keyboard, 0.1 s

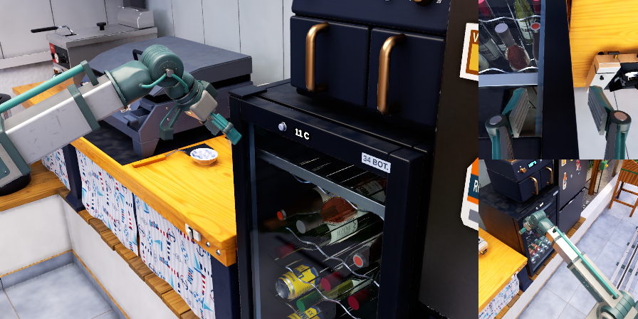R -52 427 1111, 50 79 37, -59 0 81, 66. Base. Camera 981, -2 41 91, 100 5 0

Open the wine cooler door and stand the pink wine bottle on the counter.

> d2 w2
